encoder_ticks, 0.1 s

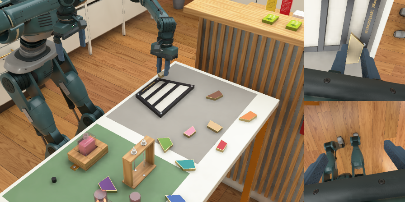R joints 120 49 -95 115 -65 98 -113, 375 -182 239, 0 0 -100, 0 -100 0, 110. L joints 91 20 -100 59 102 -75 -59, 600 108 54, 4 -17 -98, -99 11 -6, 26. Torso joints 397. Base. Camera 1217 -1050 911, -40 68 -61, 87 50 0
3409,2601,969,3354,1309,3158,763,110,3086,2272,914,2720,3213,1196,1375,26,397,0,0,2048

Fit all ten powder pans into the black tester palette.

3409,2601,969,3354,1309,3157,763,110,3093,2166,884,2628,3184,1140,1403,18,397,0,0,2048
